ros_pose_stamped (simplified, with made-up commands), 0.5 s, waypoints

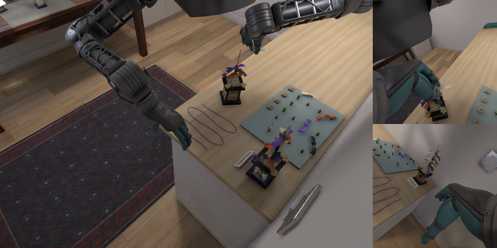R 412 -385 1016, 1 0 -100, 78 63 0, 96, tips 15 -12 123, 21 106 124, 4 106 125, -13 107 122. L 236 40 1095, 5 32 -95, 97 -24 -3, 7, tips 15 -33 124, 24 -55 125, 7 -56 125, -10 -41 62. Base. Camera 815 -533 1612, -55 28 -79, 43 90 1
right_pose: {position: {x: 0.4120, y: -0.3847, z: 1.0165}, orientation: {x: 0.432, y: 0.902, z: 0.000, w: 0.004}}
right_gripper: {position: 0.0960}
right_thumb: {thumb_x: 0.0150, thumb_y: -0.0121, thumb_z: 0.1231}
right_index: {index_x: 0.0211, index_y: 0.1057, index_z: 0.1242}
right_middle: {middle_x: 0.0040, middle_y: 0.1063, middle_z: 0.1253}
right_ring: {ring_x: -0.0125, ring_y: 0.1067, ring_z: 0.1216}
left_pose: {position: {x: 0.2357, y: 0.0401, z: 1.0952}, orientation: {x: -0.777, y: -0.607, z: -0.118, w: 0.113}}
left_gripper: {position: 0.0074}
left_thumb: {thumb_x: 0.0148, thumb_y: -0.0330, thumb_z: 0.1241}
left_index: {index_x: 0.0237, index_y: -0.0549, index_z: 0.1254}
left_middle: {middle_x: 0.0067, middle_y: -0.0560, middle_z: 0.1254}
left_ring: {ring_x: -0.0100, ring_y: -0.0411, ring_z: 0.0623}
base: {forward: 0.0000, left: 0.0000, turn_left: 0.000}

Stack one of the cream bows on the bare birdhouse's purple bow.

right_pose: {position: {x: 0.4117, y: -0.3854, z: 1.0160}, orientation: {x: 0.432, y: 0.902, z: 0.000, w: 0.004}}
right_thumb: {thumb_x: 0.0149, thumb_y: -0.0120, thumb_z: 0.1231}
right_ring: {ring_x: -0.0126, ring_y: 0.1067, ring_z: 0.1216}
left_pose: {position: {x: 0.1745, y: 0.0008, z: 1.0952}, orientation: {x: -0.856, y: -0.501, z: -0.108, w: 0.074}}
left_gripper: {position: 0.0000}
left_thumb: {thumb_x: 0.0150, thumb_y: -0.0360, thumb_z: 0.1241}
left_index: {index_x: 0.0234, index_y: -0.0517, index_z: 0.1250}
left_middle: {middle_x: 0.0066, middle_y: -0.0546, middle_z: 0.1248}
left_ring: {ring_x: -0.0099, ring_y: -0.0412, ring_z: 0.0623}
base: {forward: 0.0002, left: -0.0005, turn_left: 0.000}
